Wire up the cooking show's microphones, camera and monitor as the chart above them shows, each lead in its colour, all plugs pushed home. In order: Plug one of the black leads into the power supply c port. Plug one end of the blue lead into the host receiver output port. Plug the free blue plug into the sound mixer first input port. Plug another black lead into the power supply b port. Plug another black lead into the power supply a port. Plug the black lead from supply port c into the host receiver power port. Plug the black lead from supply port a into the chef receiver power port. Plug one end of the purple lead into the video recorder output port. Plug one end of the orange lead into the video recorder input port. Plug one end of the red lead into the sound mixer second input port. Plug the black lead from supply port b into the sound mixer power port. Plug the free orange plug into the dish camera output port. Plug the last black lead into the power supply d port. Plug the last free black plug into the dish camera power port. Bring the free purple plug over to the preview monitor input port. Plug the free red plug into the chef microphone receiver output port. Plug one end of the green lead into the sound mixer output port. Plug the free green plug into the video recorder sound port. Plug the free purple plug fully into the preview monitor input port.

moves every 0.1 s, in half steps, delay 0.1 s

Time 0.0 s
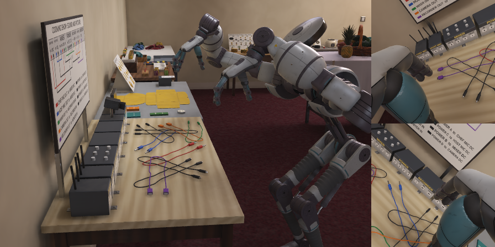C517 R508584755500600500406500465119t521486652i530630654m506630655e552585864 L549592620500600500594500535119t522514652i530370654m506370654e656591567

hold
Li499500500m500502500
Li497500500m500524498
Li494500500m500554482
Li493500499m502566454
Lm503548449
Lm502521463
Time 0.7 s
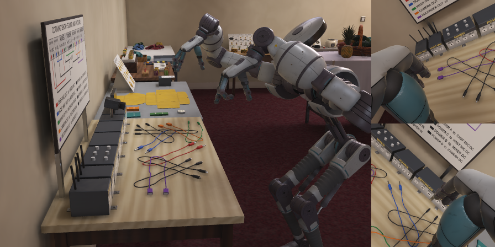C517 R508584755500600500406500465119t521486652i530630654m506630655e552584864 L549592620500600500594500535089t522514652i523373654m507435622e656591567

hold
Lm500502492
Lm500500494
Ri499500500m500498500
Ri497500500m500476498
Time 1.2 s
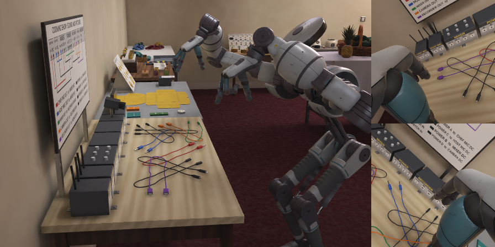C517 R508584755500600500406500465119t521486652i530630654m506630655e552584864 L549592620500600500594500535083t522514652i522374654m508446594e656591567

Ri494500500m501446482
Ri493500499m502434454
Rm502452449
Rm502479463
hold
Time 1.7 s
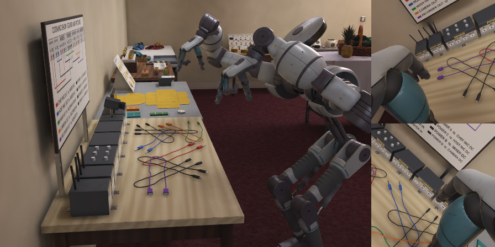C517 R508584755500600500406500465085t521486652i522626654m508557606e552584864 L549592620500600500594500535083t522514652i522374654m508446593e656591567

Rm500498492
Rm500500494
Rm500500496 B500498494
B500493480
B500486462
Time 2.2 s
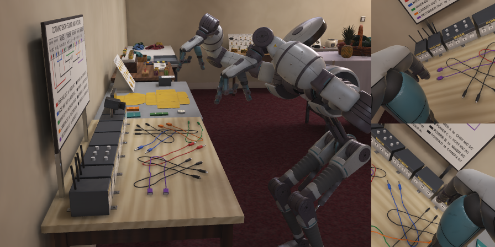C517 R509584757500600500406500466083t521486652i522625654m508554593e553584865 L548592621500600500594500534083t522514652i522374654m508446593e655591568

B500480447
B500477438
B501476436
B501479443
B500484457
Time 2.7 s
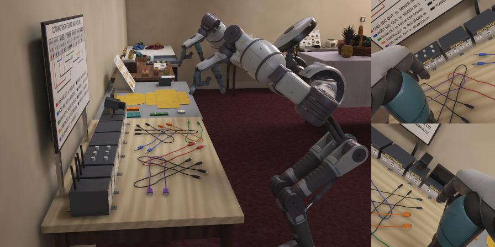C517 R511585802500600500401500485083t521486652i522625654m508554593e574585895 L523592661500600500599500515083t521514652i522374654m508446593e620591584

B500492476
hold
hold
hold
hold
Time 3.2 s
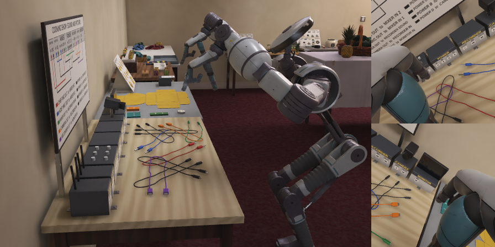C517 R514584814500600500400500491083t521486652i522625654m508554593e585585908 L517592673500600500600500509083t521514652i522374654m508446593e605591594

hold
hold
hold
hold
R486512505500496500500 L494520492503506500500t500498501i500502501
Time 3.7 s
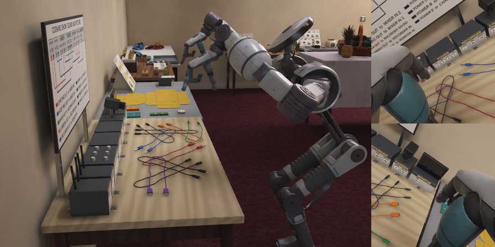C517 R514584814500600500400500491083t521486652i522625654m508554593e585585908 L517592673500600500600500509083t521514652i522374654m508446593e606591594

R471524514500492500500 L487542485506514501500t500495501i500506500
R453540524500488500500 L478570474510522500500t500492501i500509500
R440550526500484500500 L474586464514528499500t500490501i500509500
R432558529500482500500 L471596460516532498500t500489501i500509500
R429560532500482500500 L468600459516532498500t500492499i500510500e555536480
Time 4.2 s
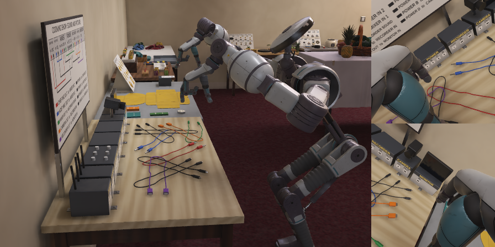C517 R503593819501600500402501481083t521486652i522625654m508554593e586589909 L513607668501600507600499491067t522503655i522385655m508446593e613599590

R429560535498480501500 L469602461516532498500t499495499i499511497
R428562537500480503500 L469602461516532498500t500494499i500511491
R429562535500480503500 L469604461516534498500t500491500i502510486
R429560532500482500500 L465604459516534495500t500491498i503509484
R437554529500484500500e492512496 L465604459515532494500t501490492i503508489
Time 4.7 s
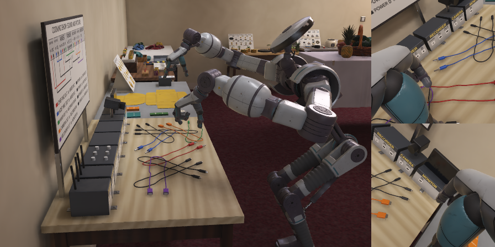C517 R485608828500600500407500464083t521486652i522625654m508554593e587596910 L505633659508598519593500462046t522492653i523404643m508446593e622608587

R444546526501486502500 L466602463514532492500t502489484i501509495
R461534521500488503500 L471594467513530493500t502489482i501510499e465534516
R475524513498492501500 L474582472511526495500t501491488i500505500e463530517
R487510507 L481560477506518495500t500491495i500504500
L488542484503512498500t500491498i500502500
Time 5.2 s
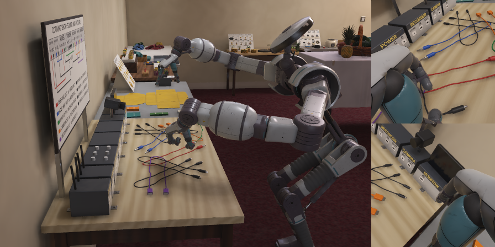C517 R474618833501600500411500454083t521486652i522625654m508554593e584599908 L497657650520594527579500439023t524475634i525416635m508446593e615618590

R500498500501500502500 L494518492502506499500t500493499
L499506498t500497500
Lt500498500
Lt500503500i500501500
L501502502t501498499i501504499m500500499
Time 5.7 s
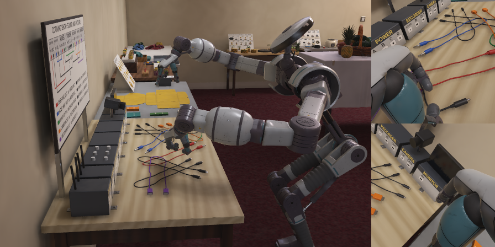C517 R474618833500600500411500454083t521486652i522625654m508554593e584599908 L496660649522594527577500436014t524466633i526418635m508446593e612620592

L508512511t501499500i500500501m500500501
L515524524t501496499i501503499m500500499
L520532535498498501500t500499500i500498500m500500501
L524536540498496501500
L524540537
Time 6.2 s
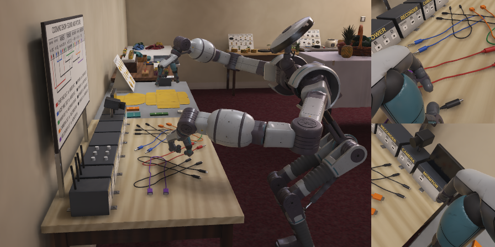C517 R474618833500600500411500454083t521486652i522625654m508554593e584599908 L499665654521594526578500437011t525465633i526420635m508446593e614622591

L518538529500498500500i499499500
L511536519500498500500
L504532509
L502528503e500500500
L501522502
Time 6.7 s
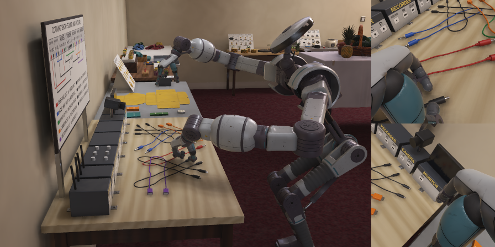C517 R474618833500600500411500454083t521486652i522625654m508554593e584599908 L503675659521594526579500438012t524465633i526418635m508446593e617624591

L500512500
hold
hold
hold
Lt499501501i500500501
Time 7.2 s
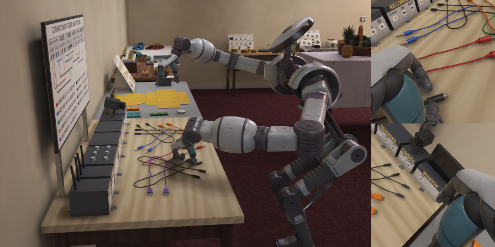C517 R474618833500600500411500454083t521486652i522625654m508554593e584599908 L503677660521594526579500438012t525465633i526418635m508446593e617624591

L500504500
L500508500
L500510500
Lt499501501
hold
R499502498
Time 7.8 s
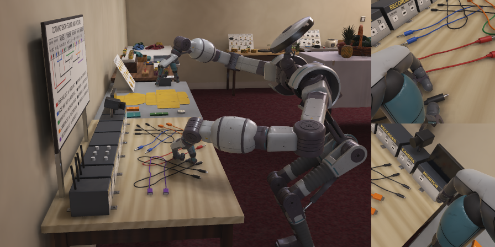C517 R474618833500600500411500454083t521486652i522625654m508554593e584599908 L503677660521594526579500438012t524465633i526419635m508446593e617624591

hold
Lt499497501i500503501
Lt499496500i500505500
hold
Lt500497500i501505500
Li501505501
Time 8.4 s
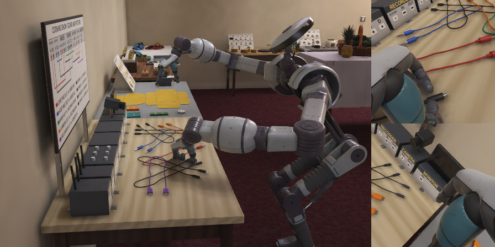C517 R474618833500600500411500454083t521486652i522625654m508554593e584599908 L503677659521594526579500438007t525462632i526423635m508446593e617624591

hold
Lt499497501i500505500
Lt499497501i500505500
Lt499497501i500505500
Lt499501501i500501500
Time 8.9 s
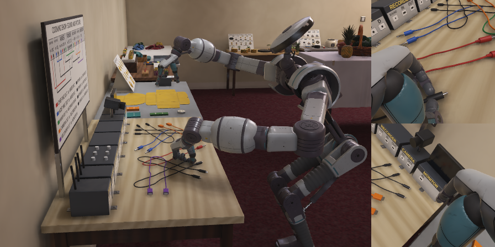C517 R474618833500600500411500454083t521486652i522625654m508554593e584599908 L503677659521594526579500438001t525459633i527430636m508446593e617624591

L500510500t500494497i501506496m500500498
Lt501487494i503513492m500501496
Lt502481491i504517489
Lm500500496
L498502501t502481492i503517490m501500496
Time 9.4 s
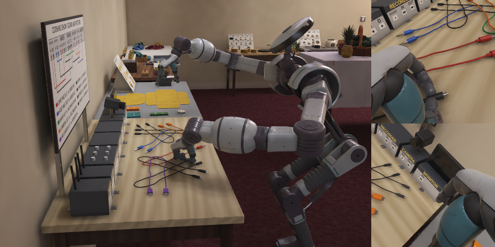C517 R474618833500600500411500454083t521486652i522625654m508554593e584599908 L503677659521594526579500438000t525458631i528433634m508446589e617624591

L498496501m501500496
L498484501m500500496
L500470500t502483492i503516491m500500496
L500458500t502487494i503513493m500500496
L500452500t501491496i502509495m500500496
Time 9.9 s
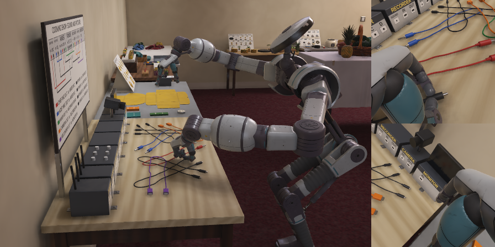C517 R474618833500600500411500454083t521486652i522625654m508554593e584599908 L503673659521594526579500438000t525457632i528432635m509446583e617623591

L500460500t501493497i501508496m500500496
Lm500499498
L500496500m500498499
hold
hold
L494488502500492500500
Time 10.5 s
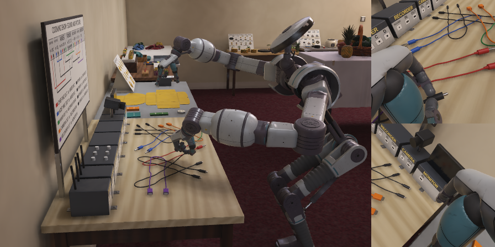C517 R474618833500600500411500454083t521486652i522625654m508554593e584599908 L503666660521594526579500438000t524457633i527432636m509444579e617622590

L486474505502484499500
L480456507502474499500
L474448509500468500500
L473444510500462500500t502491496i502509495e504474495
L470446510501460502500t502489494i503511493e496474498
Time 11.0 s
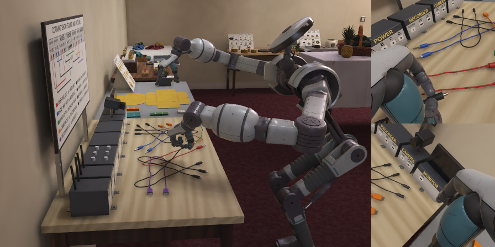C517 R474618833500600500411500454083t521486652i522625654m508554593e584599908 L499659661517594530588499452000t524457633i527432636m509444579e617619590

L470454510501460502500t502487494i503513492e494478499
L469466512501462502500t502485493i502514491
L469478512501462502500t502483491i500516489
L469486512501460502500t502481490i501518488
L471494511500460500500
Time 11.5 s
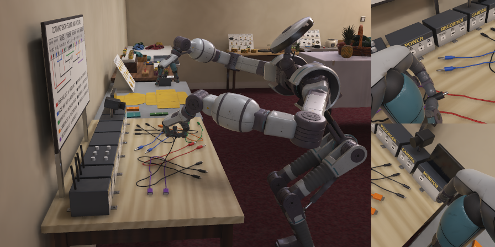C517 R474618833500600500411500454083t521486652i522625654m508554593e584600908 L490648664506593535599500485000t525457633i528432636m509444579e615615590

L471498511500462500500
L471500514500462500500
L471502514501460502500
L469502512501460502500
L471502514500462500500e463500517
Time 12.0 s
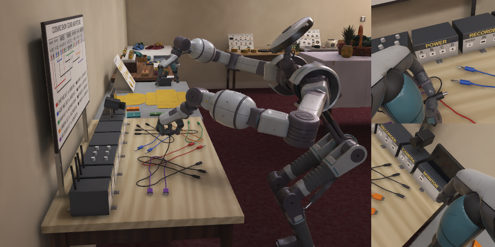C517 R474618833500600500411500454083t521486652i522625654m508554593e584599908 L482647667493593536598499521000t524457633i528432636m509444579e610615592

L471502514498462501500
L469500515498460501500
L469504515500460500500
L468502514500460500500
L469504512498460501500
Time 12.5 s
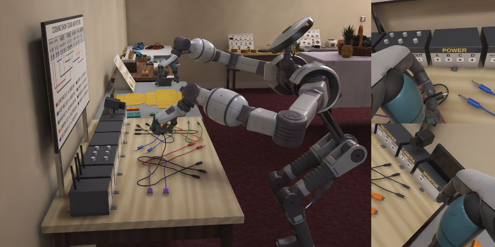C517 R474618833500600500411500454083t521486652i522625654m508554593e584599908 L474647670480592533585499553000t524457633i528432636m509444579e599616598

L471502514498460501500e444500536
L470502517497462500500
L469500515497462500500
L469504515499460498500
L469504515500460500500
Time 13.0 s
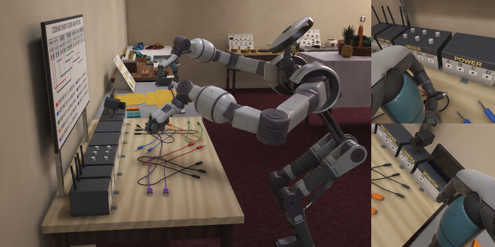C517 R474618833500600500411500454083t521486652i522625654m508554593e584599908 L465647673469592524562500579000t524457633i528432636m509444579e586618607

L467508516500460500500
L469514515497460500500
L469522518497460500500e442506560
L469530518497460500500e444508563
L467538516498460501500e447514566
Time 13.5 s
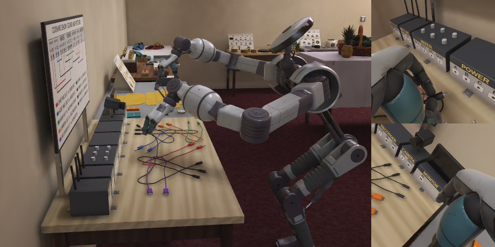C517 R474618833500600500411500454083t521486652i522625654m508554593e584599908 L457649677462592513531499595000t524457633i528432636m509444579e571620620

L469546515500462500500
L471546514499464498500
L475540513497468500500
L481530511497476500500
L489522508498484501500
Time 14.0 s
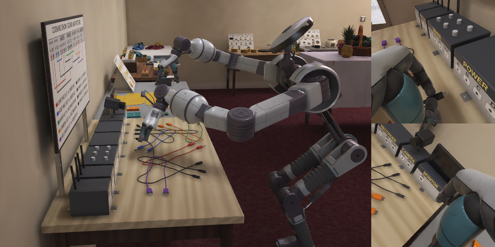C517 R474618833500600500411500454083t521486652i522625654m508554593e584599908 L449659680459591500498499600000t524457633i528432636m509444579e559625637

L495510504t504483491i504517489
Lt503487493i503513491m500500499
L500498500500500500500t503491495i502509494m500499498
Lt502492496i502508495
Lm499500500
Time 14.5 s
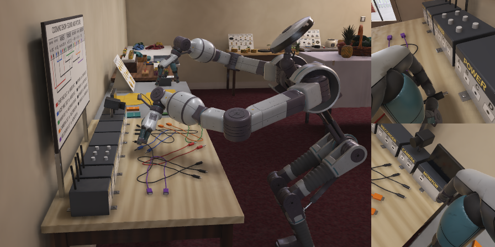C517 R474618833500600500411500454083t521486652i522625654m508554593e584599908 L447662680459591496491500600000t525457633i527432636m509444578e557626641

Lm500501501
hold
hold
hold
L484508499501498492500
L467516499501498484500
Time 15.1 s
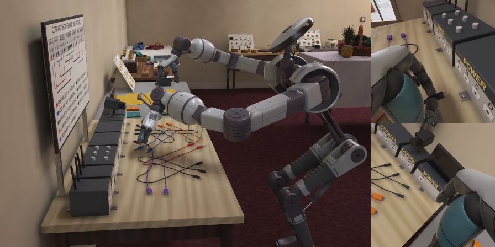C517 R474618833500600500411500454083t521486652i522625654m508554593e584599908 L447662680459591496491500600000t525457633i528432636m509444578e557626641

L456520500503496480500e464480556
L454522501503496480500t501490496i501510494m500500501
L459518498501498484500t502488494i502512492
L468516496t502486493i503514491
L480510497499500498500t503484492i504515490
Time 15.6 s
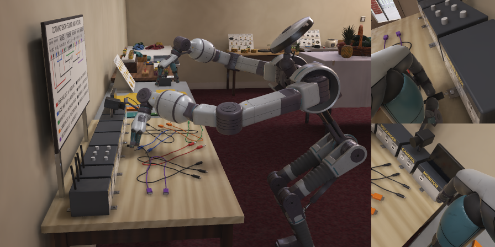C517 R474618833500600500411500454083t521486652i522625654m508554593e584599908 L438667680474597498489499599000t525457633i527432636m509444579e549623654

Lt503482491i504517489
Lt503483491
Lt502487494i503513492m500499499
Lt502491495i502509494m500499498
Lt502492496i502508495
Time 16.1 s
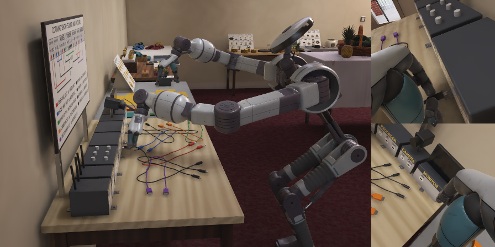C517 R474618833500600500411500454083t521486652i522625654m508554593e584599908 L435668680475597497489500599000t525457633i527432636m509444579e548622657

Lm500501500
hold
hold
hold
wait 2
L494500499
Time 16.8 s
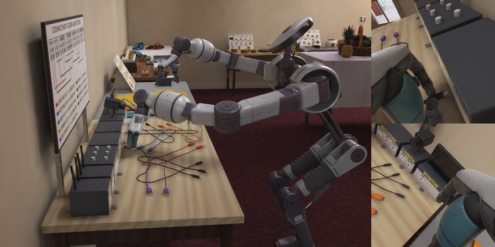C517 R474618833500600500411500454083t521486652i522625654m508554593e584599908 L435668680475597497489500599000t526457633i528432636m509444578e548623657

L489500498501502502500
L489500498
L489500498
L490500500498498501500
L493500500498496501500
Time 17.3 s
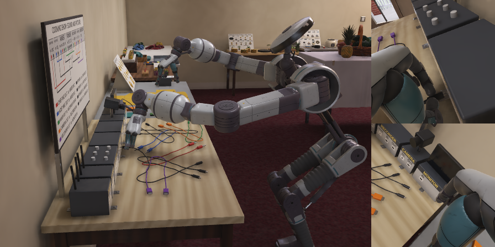C517 R474618833500600500411500454083t521486652i522625654m508554593e584599908 L433668680474597498489499599000t526457633i528432636m509444578e547622658

L493502500500494500500t501491496i501509494m500500501
L493500500500492500500t502489495i502511493
L493500500500490500500t502487494i502513492
L492502499500492500500t503485493i503515491
L490502500500494500500t503483491i502517489
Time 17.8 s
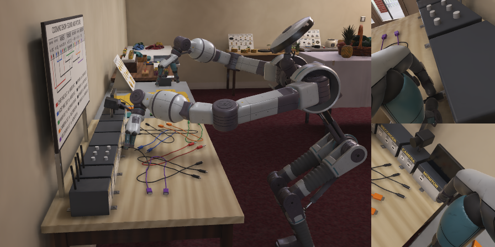C517 R474618833500600500411500454083t521486652i522625654m508554593e584599908 L432668680474596496483500599000t524457633i528432636m509444579e546622662

Lt504481490i504518488
L490500497500496500500
hold
L490500497
L490502497
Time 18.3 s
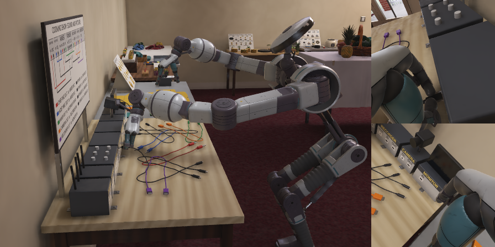C517 R474618833500600500411500454083t521486652i522625654m508554593e584599908 L431668680474596495480500598000t523457632i527432636m509444579e545622665

L488502497
hold
L488500497
L489502498
hold
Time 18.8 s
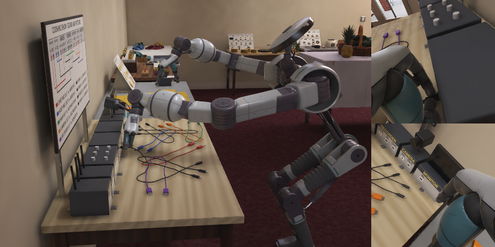C517 R474618833500600500411500454083t521486652i522625654m508554593e584599908 L430668680474596495480500598000t523457632i527432636m509444579e545621666

hold
hold
L500502500t507482491
L507500500
hold
L504500499
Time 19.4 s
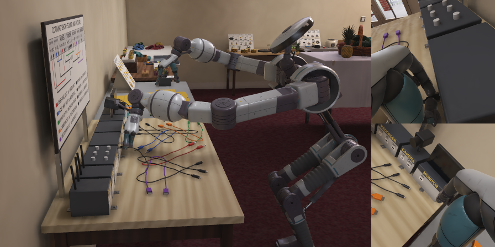C517 R474618833500600500411500454083t521486652i522625654m508554593e584599908 L430668680474596495480500598000t524457633i528432636m509444579e545621665

hold
hold
hold
Lt503486494i502513492
Lt501496498i501504498
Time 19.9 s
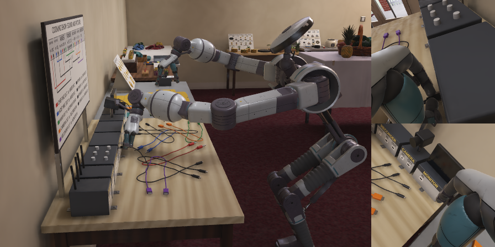C517 R474618833500600500411500454083t521486652i522625654m508554593e584599908 L431668680474596495481500598000t525457633i528433636m509444579e545621665

L502500499500500500500t500501500i499500500
Li496499499
Lt500501500
Lt499501500i499499500
Lt500504500i499497500
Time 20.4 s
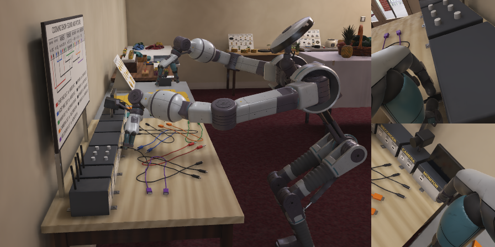C517 R474618833500600500411500454083t521486652i522625654m508554593e584599908 L431668680474597495480500598000t525458633i529431636m509444579e545621665

Lt499505500i498491500m500501505
Lt500503500i498490499m500502509
Lt499500500i499495499m500502509
Lt500498500m500500508
Li500502500m500499505
